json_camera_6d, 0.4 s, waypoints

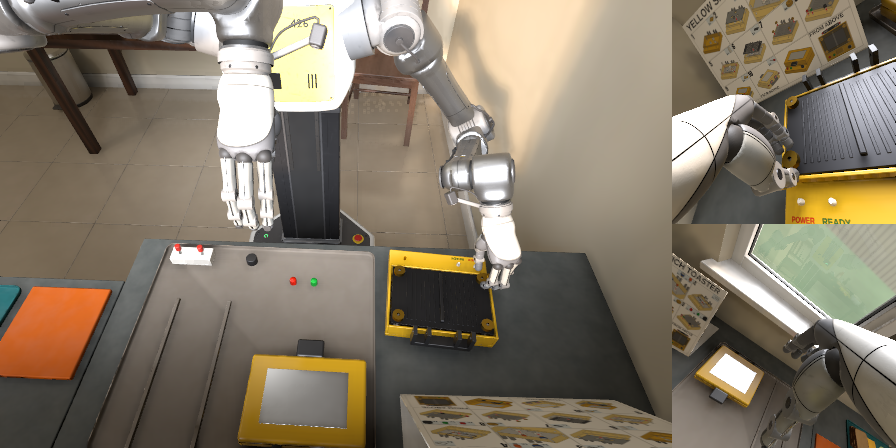R -94 -51 553, 0 64 77, -4 77 -64, 104, tips 9 -10 133, 25 112 135, 7 113 135, -11 113 131. L 328 112 892, -1 64 77, -27 -74 61, 27, tips 15 -29 134, 25 -72 135, 7 -72 135, -11 -44 71. Base. Camera 836, 0 -64 -77
{"right": {"position": [-0.094, -0.051, 0.553], "rotation": [0.999, 0.032, -0.028, -0.042, 0.771, -0.635], "gripper": 0.104, "thumb": [0.009, -0.010, 0.133], "index": [0.025, 0.112, 0.135], "middle": [0.007, 0.113, 0.135], "ring": [-0.011, 0.113, 0.131]}, "left": {"position": [0.328, 0.112, 0.892], "rotation": [-0.964, 0.202, -0.175, -0.267, -0.742, 0.615], "gripper": 0.027, "thumb": [0.015, -0.029, 0.134], "index": [0.025, -0.072, 0.135], "middle": [0.007, -0.072, 0.135], "ring": [-0.011, -0.044, 0.071]}, "base": [0.000, 0.000, 0.000]}

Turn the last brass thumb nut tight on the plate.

{"right": {"position": [-0.095, -0.051, 0.553], "rotation": [0.999, 0.031, -0.029, -0.042, 0.770, -0.636], "gripper": 0.104, "thumb": [0.009, -0.010, 0.133], "index": [0.025, 0.112, 0.135], "middle": [0.007, 0.113, 0.135], "ring": [-0.011, 0.113, 0.131]}, "left": {"position": [0.327, 0.117, 0.898], "rotation": [-0.669, 0.575, -0.471, -0.743, -0.510, 0.434], "gripper": 0.019, "thumb": [0.016, -0.034, 0.134], "index": [0.025, -0.069, 0.135], "middle": [0.007, -0.068, 0.135], "ring": [-0.011, -0.044, 0.070]}, "base": [0.000, 0.000, 0.000]}
